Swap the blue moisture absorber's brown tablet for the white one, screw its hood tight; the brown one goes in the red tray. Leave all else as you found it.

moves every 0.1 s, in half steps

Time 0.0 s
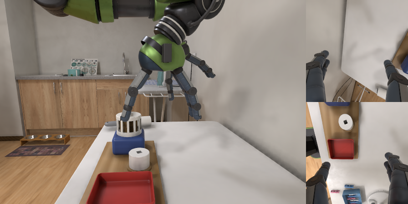C511 R504522341500600500598500517126t500425646i512574647m488574647e451440299 L530513397547588508413548485126t500575645i512426647m488426647e433450380

R496498498 L497498497
B500503501
B500513505
B500526510
L496498508 B501538515
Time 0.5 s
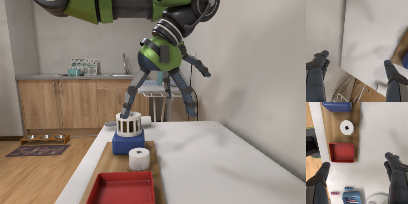C511 R502522348500600501598500519126t500425646i512574647m488574647e450440305 L527513405547588510414548484126t500575645i512426647m488426647e431450385

B501548519
B500555522
R497498502 B500560523
B500561524
B500559523
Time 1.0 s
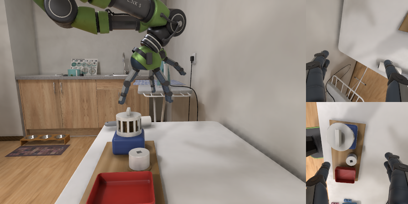C511 R493522390500600500596500527126t500425646i512574647m488574647e446440340 L513513449546588513415548476126t500575645i512426647m488426647e420450418

B500553521
B500545518
B501535514
B501523509
hold
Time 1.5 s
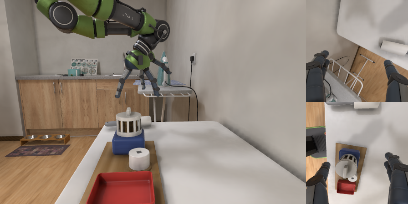C511 R486522416500600499595500532126t500425646i512574647m488574647e440440365 L503513475545588515417548472126t500575645i512426647m488426647e410450442

hold
R498496489 L499496491
hold
hold
hold
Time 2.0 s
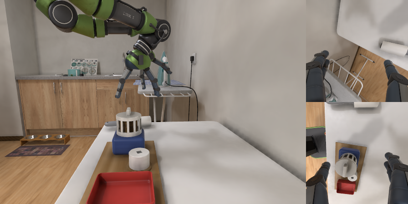C511 R486522414500600500595500532126t500425646i512574647m488574647e440440366 L503513474545588515417548472126t500575645i512426647m488426647e410450443

hold
hold
hold
hold
hold
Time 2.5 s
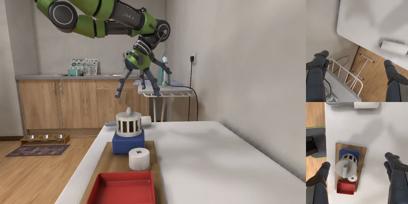C511 R486522415500600500595500532126t500425646i512574647m488574647e440440366 L503513474545588515417548472126t500575645i512426647m488426647e410450443

hold
hold
R497506499504506495500t500504500i500496500m500496500 L495498491501506502500t500496500i500504500m500504500
R496514498511514491500t500505502i500496501m500496501 L493500481502514503500t500488500i500512500m500512500
R494522494519524484500t500503500i500498500m500498500 L491500466503524505500t500488500i500512500m500512500
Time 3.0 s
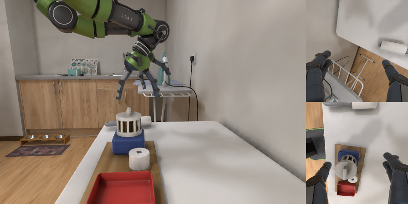C511 R486524415502600503596497528124t500429646i512570647m488570647e439442365 L503513473545588514415547476117t500568646i512434647m488434647e410450442

R490524492524530481500t500505501i500497501m500497501 L487502454504532507500t500489500i500510500m500510500
R485522486526534478500t500511502i500492502m500492502 L486504448505538509500t500494501i500504501m500504501
R480518482528536477500t500501500i500499500m500499500 L484504445505540509500t500498500i500502500m500502500
R477512476530536476500t500504501i500496501m500496501 L484504445506542510500t500494501i500504501m500504501
R474508471531536477500t500493498i500504498m500504498 L483504443506542510500t500487501i500510501m500510501
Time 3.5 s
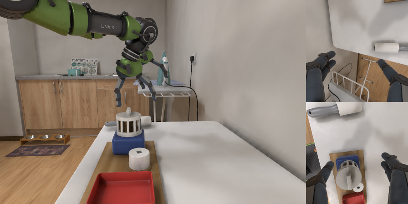C511 R484528413520596518598480503115t500435647i512566648m488566648e425460351 L500514463542590505409542500099t500558646i512442647m488442647e409452438

R472504468531536477500 L484506440506542510500t500499500i500500499m500500499
R472500463531536477500 L482506441508542509500t500495500i500504500m500504500
R471498462530536476500 L483506438508544509500t500508499i500495499m500495499
R470496460530536476500 L480506438508544509500
R469498458530536476500 L480506435506544510500t500506499
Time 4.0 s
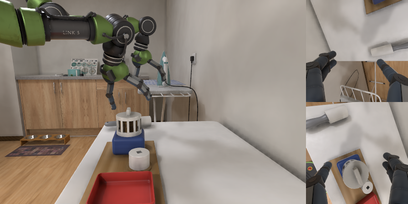C511 R479528406540587529591467474123t500429646i512570647m488570647e406471334 L497516451537593498411536528099t500559646i512442647m488442647e407455433

R468498456531536477500 L479506436506544510500
R468502456531536477500 L480506435508544509500
R468504456531538477500 L480506435508546509500
R466510457531538477500 L479508433508546509500
R463514461531538477500 L479506433508546509500
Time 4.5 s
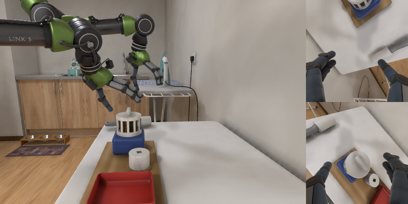C511 R473528398560573533575463446123t500429646i512570646m488570646e386475319 L493517438529595493422528556101t500560646i512441647m488441647e405457427

R461522465531536477500 L478506432508546509500
R458528469531536477500 L477506433508546509500
R459534473534536478500 L476508431506548510500
R457538479535536480500 L476508428508548509500
R458542483535536480500 L476508428508550509500
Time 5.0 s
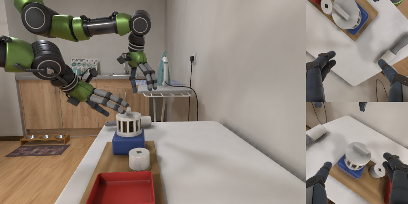C511 R466534393577557530554468422123t500429646i512570646m488570646e372473307 L489519425519598490442520579101t500560646i512441647m488441647e402459421

R458546488533536481500 L475508426508550509500
R458550492533534481500 L475508426509550511500
R460554498533534481500 L475508426509550511500
R460556503532534484500 L474508427509550511500
R462556506532534484500 L474508427508550509500
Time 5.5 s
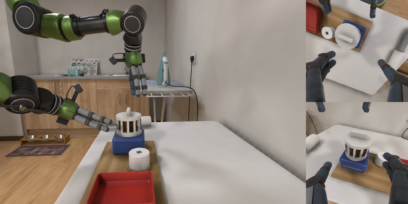C511 R459544392589541521530482406123t500429646i512570646m488570646e374473302 L484521410509599491471511595101t500560646i512441647m488441647e400460414

R463554512530534485500 L474508427508550509500
R465552516530534485500 L475508429508550509500
R471544517525530488500 L478506439507544508500
R475534512520524491500 L482506453506534506500
R483520510512516493500 L486504469503522505500
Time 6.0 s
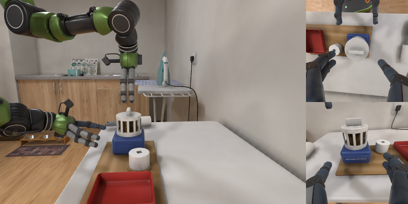C511 R453554394595531508510498400123t500429646i512570646m488570646e383475313 L480522398501600494500506600101t500560646i512441647m488441647e397461409

R489510504507510496500
L495500491501506502500
R497500499502502499500
R498498501 L497498499
hold
hold
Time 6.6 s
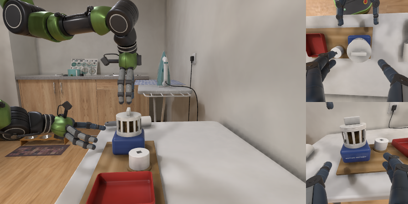C511 R452554394595529506506500400123t500429646i512570646m488570646e385475317 L479523396499600495504505600101t500560646i512441647m488441647e397461408

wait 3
L496498500
hold
R496498500
hold
hold
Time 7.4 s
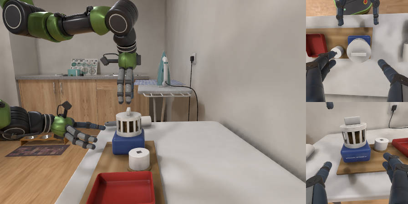C511 R452554394595529506506500400123t500429646i512570646m488570646e385475317 L479523396500600495504505600101t500560646i512441647m488441647e396461408

R498498501
hold
R505502501 L498504501
R518506503500498500500 L497514502
R538514506 L497532502502500499500
R558520508 L496550505
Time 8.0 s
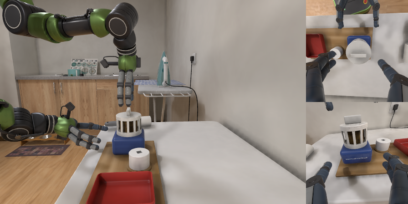C511 R456556395595529507507500400123t500429646i512570646m488570646e385475318 L479525397500600495504505600101t500560646i512441647m488441647e396461408

R570524508500498500500 L498558504
R570524508 L498558504
R561520506 L498550501
R551516505 L497542499
R539510503 L497530499
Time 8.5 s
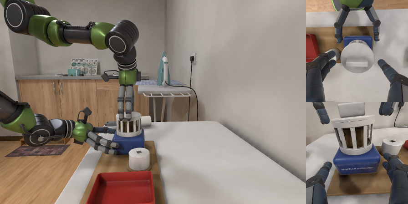C511 R468560396595529508508500400123t500429646i512570646m488570646e391474329 L479536397500600496504504600101t500560646i512441647m488441647e398460407

R524506502 L497518499
R512502500
hold
hold
L498500501
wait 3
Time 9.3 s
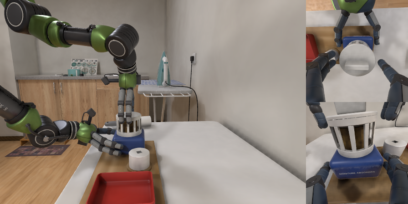C511 R471561396595529508508500400123t500429646i512570646m488570646e394473332 L479538397500600496504504600101t500560646i512441647m488441647e398460407

R500500500t500508500i500491500m500491500 L497500499502498499500t500492500i500507500m500507500
Rt500511500i500488500m500488500 Lt500489500i500511500m500511500
Rt500511500i500488500m500488500 Lt500489500i500511500m500511500
Rt500507500i500490500m500490500 Lt500489500i500511500m500511500
Rt500504501i500497501m500497501 Lt500500499i500499500m500499500
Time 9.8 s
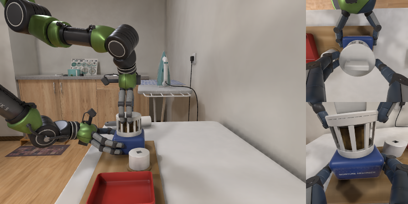C511 R471561396595529507508500400102t500439646i512559647m488559647e394473333 L479538397500600496503504600081t500550645i512452647m488452647e398460407

Rt500513502i500490502m500490502 Lt500495500i500502500m500502500
Rt500524502i500482502m500482502 Lt500485499i500509500m500509500
Rt500524502i500481502m500481502 Lt500475498i500518499m500518499
Rt500525500i500477500m500477500 L500498500500494500500t500476497
L499498498500484500500t500473496i500521498m500521498
L499498498500460500500
L499498498500434500500
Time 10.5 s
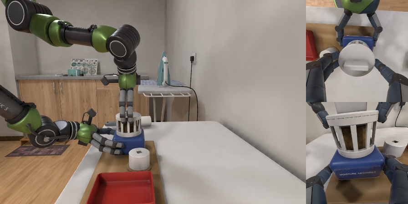C511 R471561396595529508508500400099t500442646i512558647m488558647e394473333 L479538397500600496493504600076t500546645i512454647m488453647e400459407

L499498498500404500500
L500498500500382500500
L500498500500366500500
L500498500500360500500
L500496500501358502500
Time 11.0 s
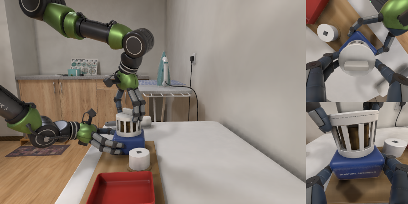C511 R471561396595529508508500400099t500442646i512558647m488558647e394473333 L479538397503600498424504564076t500547645i512454647m488454647e412450406

L500496500501360502500
L500496500498360501500
L500498500498360501500
L498498501497360499500
L498496501498360501500
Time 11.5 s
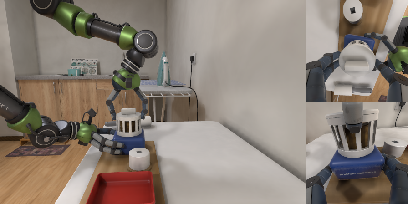C511 R471561396595529508508500400099t500442646i512558647m488558647e394473333 L479538397503600502403504477076t500547645i512454647m488454647e416446411

L498498501498360501500
L500498500498360501500
L500498500499360498500
L498498501499360498500
L498498501499360498500
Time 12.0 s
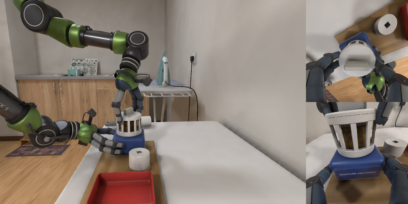C511 R471561396595529508508500400099t500442646i512558647m488558647e394473333 L479538397501600504461504408076t500547645i512454647m488454647e404458418

L498498501499358498500
L498498501499358498500
L498498501499360498500
L498498501499360498500
L498498501501364497500
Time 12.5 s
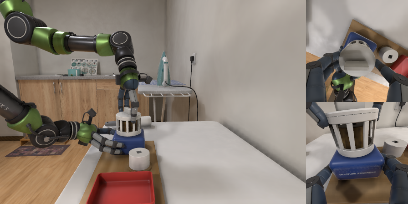C511 R471561396595529508508500400099t500442645i512558647m488558647e394473333 L479538397496600503551504414076t500547645i512454647m488454647e388467419

L498498501500384496500
L499498498500412496500
L500498500501446497500
hold
hold
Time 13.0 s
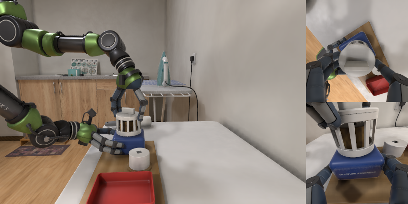C511 R471561396595529508508500400099t500442645i512558647m488558647e394473333 L479538397497600501585504448075t500547645i512454647m488454647e381469418

hold
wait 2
Lt500486499i500510499m500510499
L497498499500502500500t500501500i500501500m500501500
L497498499500510500500t500502500i500499500m500499500
L497498499500522500500t500503500i500498500m500498500
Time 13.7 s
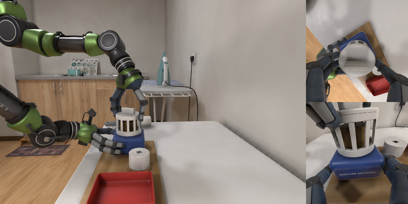C511 R471561396595529508508500400099t500442645i512558647m488558647e394473333 L479538397497600502584504447080t500549645i512452647m488452647e381469418

L498498501500550500500t500503500i500497500m500496500
L497498499500578500500t500504500i500495500m500495500
L497498499500606500500i500496500m500497500
L499500498498624501500i500498500
L501498497497634499500
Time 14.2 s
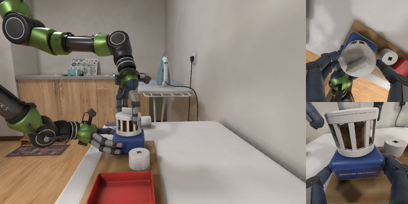C511 R471561396595529508508500400099t500442645i512558647m488558647e394473333 L479538397498600504540505409088t500553645i512448647m488448647e386467419

L501498497497640499500
L499496498497642499500
L499496498498642501500
L497496499498642501500
L497496499499640503500
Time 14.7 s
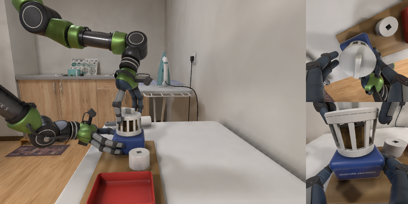C511 R471561396595529508508500400099t500442645i512558647m488558647e394473333 L479538397502600503448504415088t500553645i512448647m488448647e402459418

L497496499499640503500
L497496499499640503500
L496496498501640502500
L495496499501642502500
L495496499501642502500
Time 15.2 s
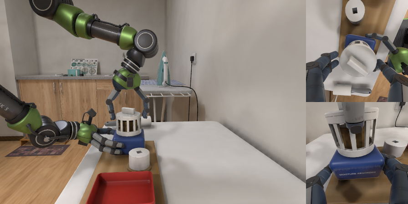C511 R471561396595529508508500400099t500442645i512558647m488558647e394473333 L479538397504600500400504493088t500553645i512448647m488448647e416447412

L496496500501642502500
L496498500501640502500
L497498499502640499500
L497498499502640499500
L496498500502642499500
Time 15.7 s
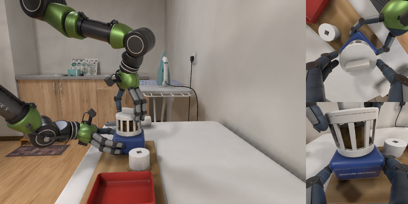C511 R471561396595529508508500400099t500442645i512558647m488558647e394473333 L479538397503600497436504577088t500553645i512448647m488448647e412450406

L496498500502642499500
L496498500503642501500
L496498500502640499500
L496498500502640499500
L497498502502640499500
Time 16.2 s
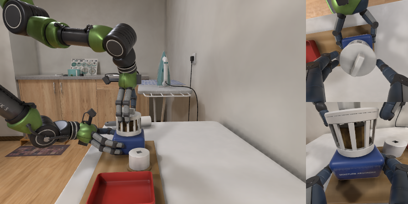C511 R471561396595529508508500400099t500442645i512558647m488558647e394473333 L479538397499600496526505596088t500553645i512448647m488448647e397461407

L497498502501642497500
L498498501501642497500
L498498501501638497500
L498498501501620497500
L499498503500596496500
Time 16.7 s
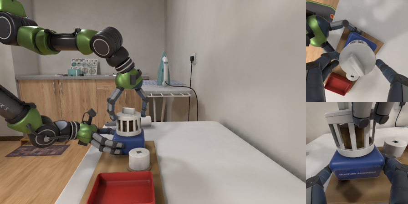C511 R471561396595529508508500400099t500442645i512558647m488558647e394473333 L479538397496600499592504538088t500553645i512448647m488448647e383468413

L499498503500566496500
L500498500499540498500
hold
hold
hold
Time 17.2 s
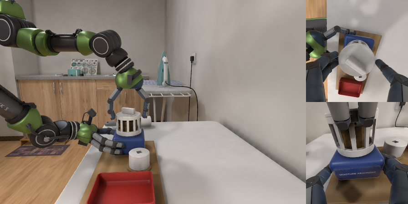C511 R471561396595529508508500400099t500442645i512558647m488558647e394473333 L479538397496600499599504516088t500553645i512448647m488448647e380469415

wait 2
Lt500491501i500508500m500508500
Lt500488501i500511500m500511500
Lt500499500i500500499m500500499
L498498501500498500500t500494500i500503500m500503500
L498498501500486500500t500484499i500511500m500511500
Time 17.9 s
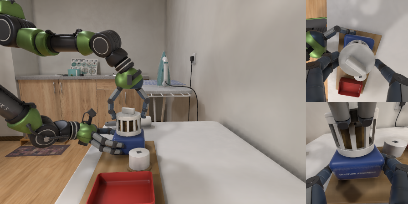C511 R471561396595529508508500400099t500442645i512558647m488558647e394473333 L479538397496600499599504516080t500549646i512451646m488452646e380469415

L498498501500468500500t500474497i500519499m500519499
L497498499500432500500i500519499m500519499
L497498499500398500500t500474496i500522498m500522498
L497498499500372500500
L497498499502360499500i500521498
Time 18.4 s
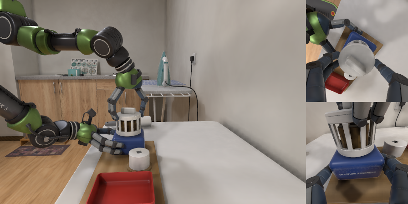C511 R471561396595529508508500400099t500442645i512558647m488558647e394473333 L479538397497600497581504558076t500546645i512454647m488454647e384468412

L497498499502356499500
L497498499503354501500
L499498498501354502500
L499498498501354502500
L499498498501354502500
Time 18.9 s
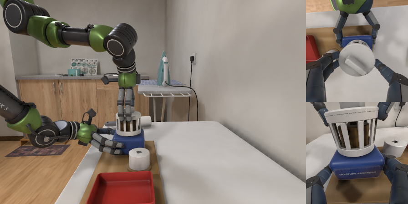C511 R471561396595529508508500400099t500442645i512558647m488558647e394473333 L479537397501600496497504600076t500547645i512454647m488454647e399459407

L499498498501354502500
L499498498499354503500
L499496498499354503500
L498496501498354501500
L497498499498354501500
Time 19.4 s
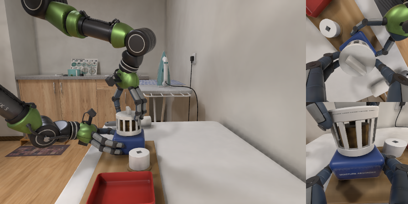C511 R471561396595529508508500400099t500442645i512558647m488558647e394473333 L479537397504600499416504553076t500548645i512455647m488455647e414448407

Rt500525501i500478501m500478501 L498498501498354501500
L499498498498354501500
L500498500498354501500
L500498500497354499500
L500498500497354499500
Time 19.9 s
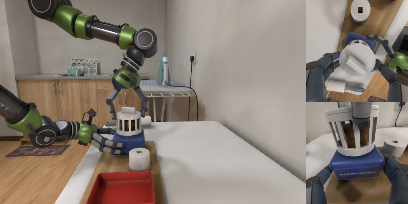C511 R471561396595529508508500400099t500442646i512558647m488558647e394473333 L479537397503600503408504460076t500548645i512455647m488455647e413450414

L500498500496354498500
L500498500496352498500
L500498500496352498500
L500498500498352497500
L500496500499354498500
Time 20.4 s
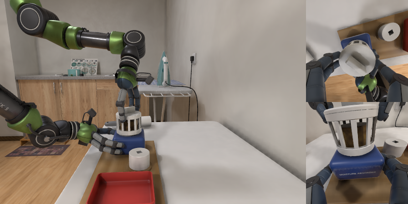C511 R471561396595529508508500400099t500442646i512558647m488558647e394473333 L479537397500600504473504404076t500548645i512455647m488455647e398461419

L500496500499354498500
L499496498498358497500
L499494498500374496500
L499494498500398496500
L500492500500428496500
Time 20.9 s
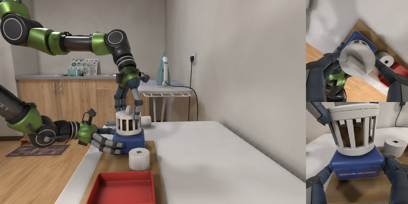C511 R471561396595529508508500400099t500442646i512558647m488558647e394473333 L479537397496600502566504425076t500547645i512455647m488455647e384468419

L500490500501452497500
L500492500501472497500
hold
hold
L497496499500498500500
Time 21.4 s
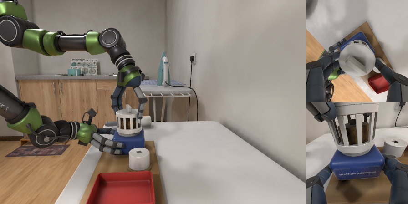C511 R471561396595529508508500400099t500442646i512558647m488558647e394473333 L479536397497600502581503442076t500547645i512455647m488455647e381469418

hold
L497498499
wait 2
L499498498
hold
L500496496
hold
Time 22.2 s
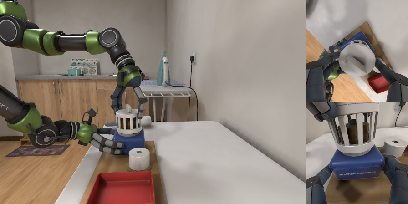C511 R471561396595529508508500400099t500442646i512558647m488558647e394473333 L479536397497600502581503442076t500547645i512455647m488455647e381469418

hold
hold
hold
Rt500513501i500489501m500489501 L498480501
Rt500499500i500500501m500500501 L498458501
Rt500498500i500502500m500502500 L498432501
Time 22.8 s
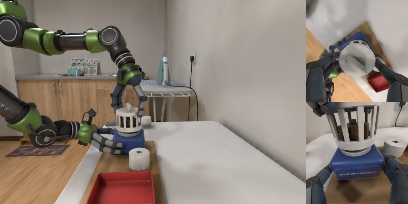C511 R471561396595529508508500400101t500441645i512559647m488559647e394473333 L479533397497600502581503442076t500547645i512455647m488455647e381469418

Rt500497500i500503500m500503500 L497418502
Rt500497500i500503500m500503500 L496410514
R498496501t500494500i500506500m500506500 L496414533
R500484500t500494500i500504500m500504500 L494436569
R500466500499500503500t500496500 L490464601
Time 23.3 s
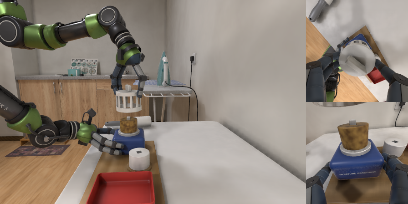C511 R471561396595529508508500400112t500435645i512564647m488564647e394473332 L479519399497600501581503442076t500547645i512455647m488455647e380470419

R500442500500500504500t500499500 L488484625
R497426499500500507500 L487494635
R496426500500500507500t500501500 L488498637
R496436500 L487498633
R498456501 L488500618
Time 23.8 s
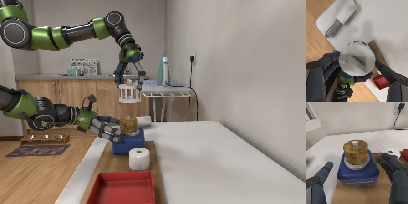C511 R471549396594534507508500400115t500433645i512565647m488565647e385475318 L477516426497600501581503442076t500547645i512455647m488455647e379470426

R498474501501500502500 L489498597
L493500564
L496498533
hold
hold
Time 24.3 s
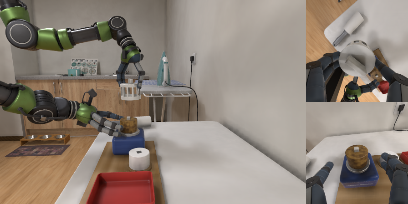C511 R471546397594534507508500400115t500434645i512565647m488565647e384475316 L476516439497600501581503442076t500547645i512455647m488455647e379470429

hold
hold
hold
R504496500500496512500t500509500i500492500m500492500
R509494499500492523500t500513500i500489500m500489500
R513492499499490533500t500512500i500489500m500489500
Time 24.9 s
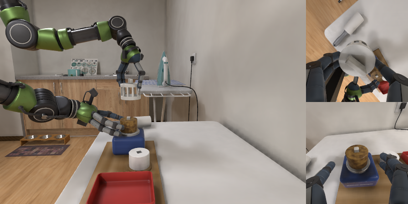C511 R472546397592538509509501400102t500440645i512559647m488559647e383475315 L476516439497600501581503442076t500547645i512455647m488455647e379470429

R513490499497490539500t500512500i500489500m500489500
R513490499495492540500t500505500i500489500m500489500
R513490499495494540500t500505500i500496500m500496500
R514490501494494541500t500504500i500495500m500496500
R516490500494496541500i500499500m500499500
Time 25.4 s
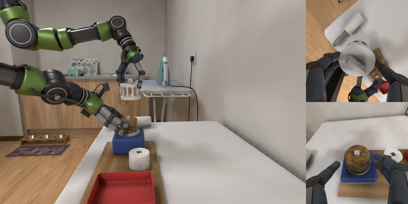C511 R474545397578561512514501401080t500451645i512548647m488548647e381475314 L476516439497600502581503442076t500547645i512455647m488455647e379470429

R516490500494496541500t500509500i500494500m500494500
R514490501493498539500t500503500i500499500m500499500
R514490501493498539500t500507500i500494500m500494500
R514492501491498536500t500497500i500501500m500501500
R512492500493498527500i500501500
